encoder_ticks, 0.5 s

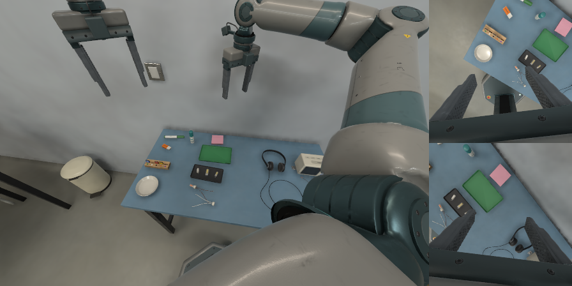R joints 124 60 -111 103 105 -92 38, 574 -402 390, 7 0 -100, 5 -100 0, 96. L joints 123 9 -101 75 -57 94 -113, 609 -18 494, -1 0 -100, 5 -100 0, 94. Torso joints 772. Camera 125 -42 695, 58 -33 -74, -50 -87 0
3455,2730,789,3219,3244,1002,2476,96,3448,2146,897,2896,1400,3117,761,94,772

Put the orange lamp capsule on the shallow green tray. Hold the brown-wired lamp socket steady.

3325,2790,750,3501,2962,1263,2623,67,3374,2147,815,3089,1349,2921,1007,63,771
